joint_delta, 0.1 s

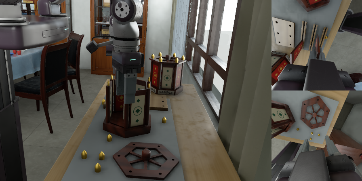R joints 14 39 15 105 0 21 -40, 432 -281 234, 1 0 -100, 44 -90 0, 58. L joints 2 27 44 106 -5 2 -83, 339 199 174, 0 0 -100, -100 -7 0, 9. Torso joints 946. Base. Camera 497 -927 471, -5 94 -32, 100 7 4

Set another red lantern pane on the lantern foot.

R500500500500501500499500 L395512454566605470580491 B500500500
